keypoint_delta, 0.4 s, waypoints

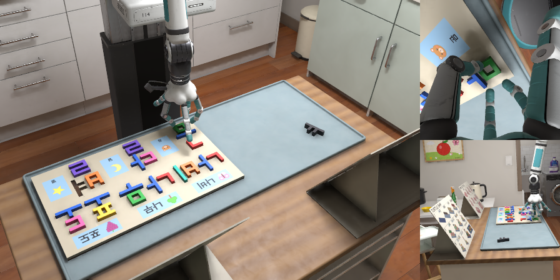R -80 838 1095, 0 100 1, 84 0 55, 48, tips 0 -32 146, 108 -35 133, 19 26 147, -19 26 146, -109 -35 133. Base. Camera 1698, 1 65 76, 100 -1 0

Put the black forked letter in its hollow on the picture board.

R567490505516500504483500495t500509499i502499498m495492499r505493499l499499499 B500500500
